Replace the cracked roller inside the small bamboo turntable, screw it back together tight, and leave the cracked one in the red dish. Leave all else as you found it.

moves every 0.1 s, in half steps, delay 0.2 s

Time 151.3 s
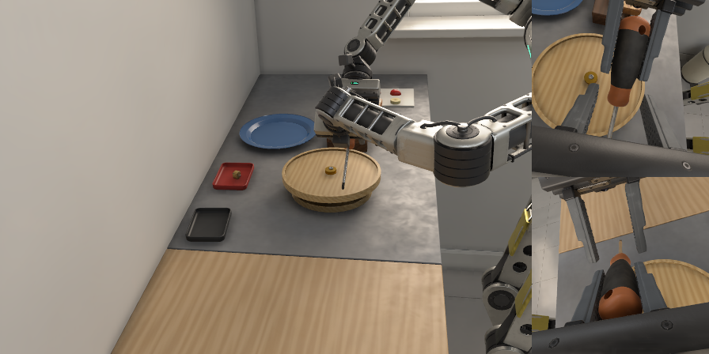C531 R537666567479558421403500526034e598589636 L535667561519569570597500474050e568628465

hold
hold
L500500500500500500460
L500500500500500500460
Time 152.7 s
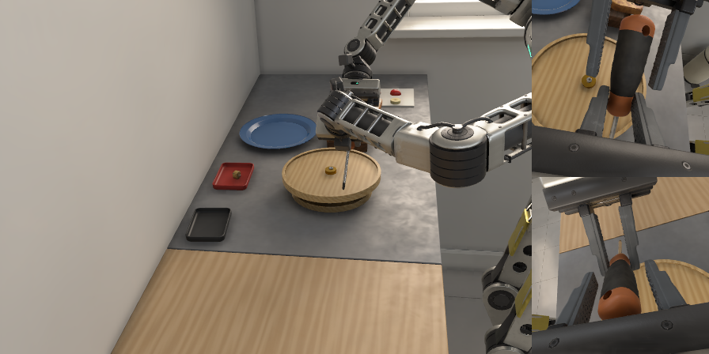C531 R537666567479558421403500526057e598589636 L536670564519569570597500474027e567629467

R519448572498500500505e546476564 L507506477495510507500
R520444578e552478563 L517518437485526521500
R515458558e541484544 L527530413479544532500
R508480525e519492521 L533538412473558534500
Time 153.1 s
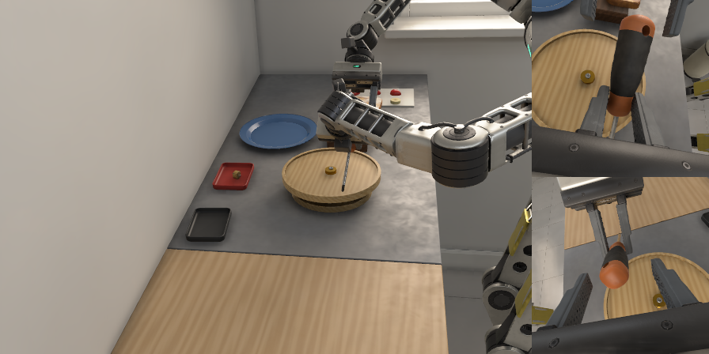C531 R540658578479557421403500526071e604585644 L537671560520572567595503468027e568628466

Re503500506 L534548418471566533500
L533556424470570529500
L532562430471572525500e498498502
L527568435472574518500e492502511
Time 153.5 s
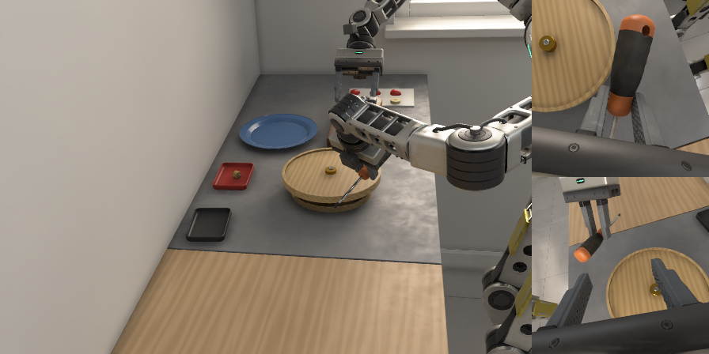C531 R541654584479557421403500526071e609583650 L544680541523588541569515429027e572626460

L520572446475568510500e487508518
L512576462479556505500
L505568477486536502500
L498556490494516501500
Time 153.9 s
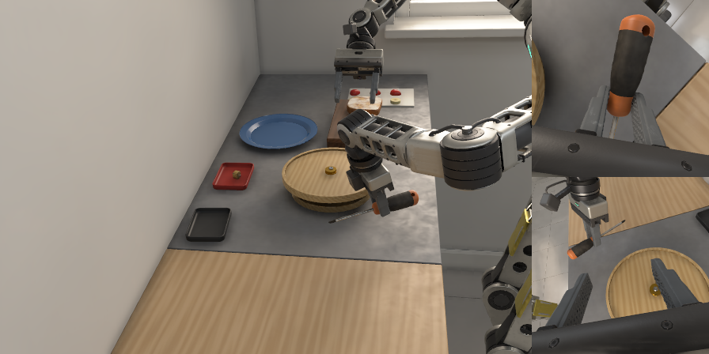C531 R541654584479557421403500526071e609584650 L549696528526596510522504403027e571627461

L497540496
L500526500
L500518502
L500518502
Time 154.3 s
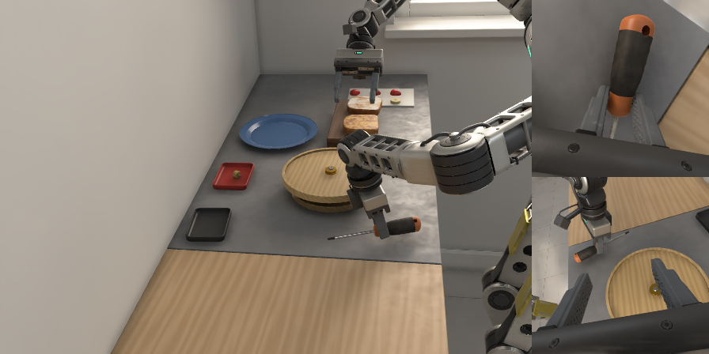C531 R541654584479557421403500526071e609584650 L549707526526597502511499401027e569632465

L500514500
hold
hold
hold
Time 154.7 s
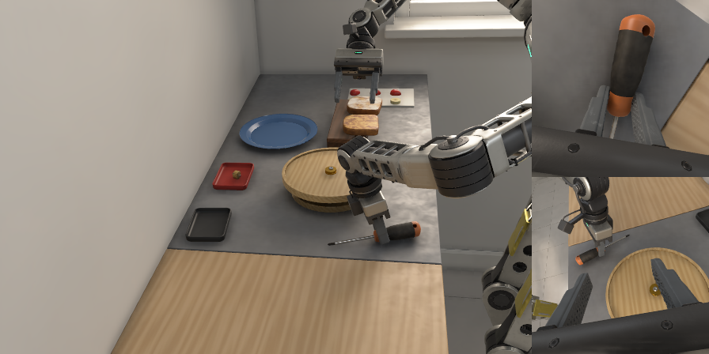C531 R541654584479557421403500526071e609584650 L549710526526596503511500401027e568633466

hold
R498498502
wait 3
L500502500500500500513
hold
hold
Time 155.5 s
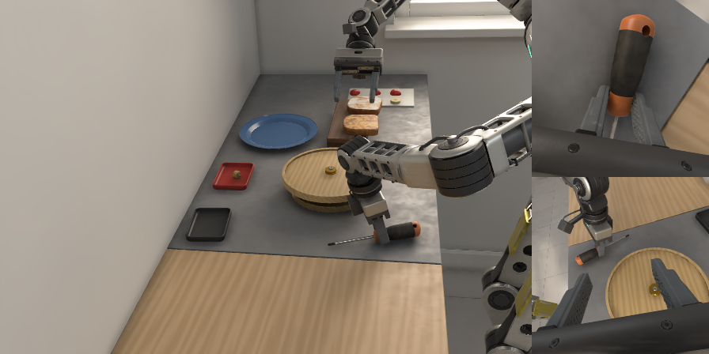C531 R541653584479557421403500526071e609583650 L549710526526596503511500401027e568633466

hold
L500488500
L496468499
L494452499
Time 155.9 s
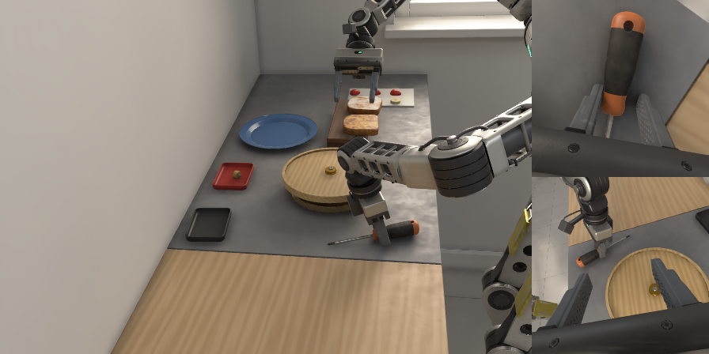C531 R541653584479557421403500526071e609583650 L549710526526596503511500401040e568633466

L494448499
L508440497500500500511
L534420495
L555410490500500500528
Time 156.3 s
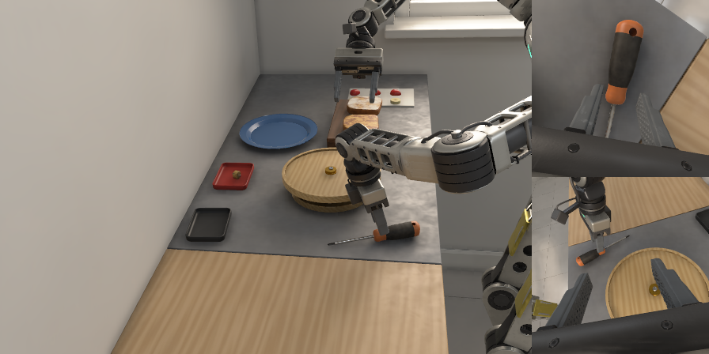C531 R541653584479557420403500526071e609583650 L548701526526597503511500401040e569630464

Re500500500 L571412487e530462461
L559436489
L529470494
hold
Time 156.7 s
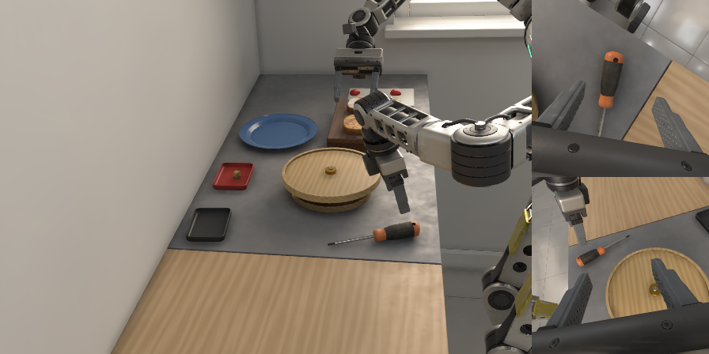C531 R541653584479557420403500526071e609584650 L559683524525597503511500401079e574623457

hold
hold
hold
hold
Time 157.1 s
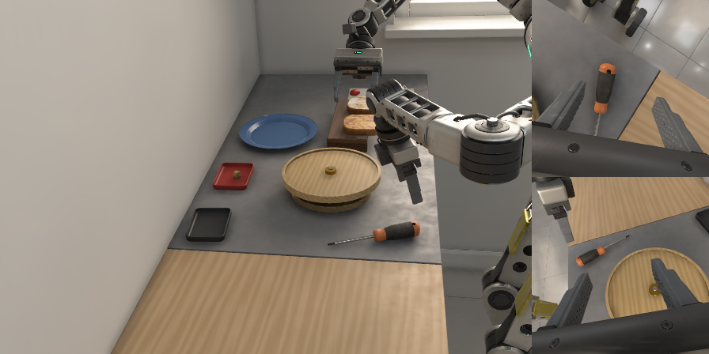C531 R541653584479557420403500526071e609584650 L562679523526597503511500401079e576621455

hold
hold
hold
hold
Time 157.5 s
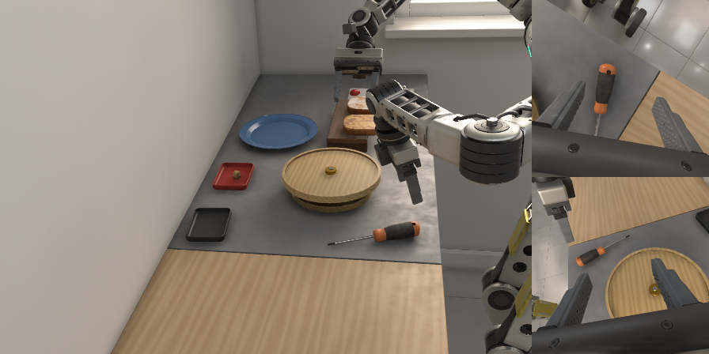C531 R541653584479557421403500526071e609583650 L562679523526596503511500401079e576621455

hold
hold
hold
hold
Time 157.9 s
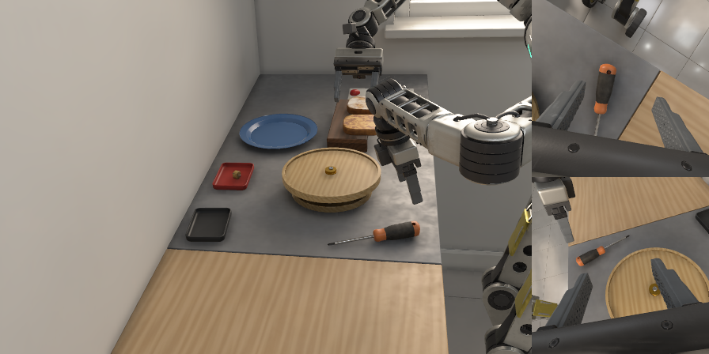C531 R541653584479557421403500526071e609583650 L562679523526596503511500401079e575621455

done
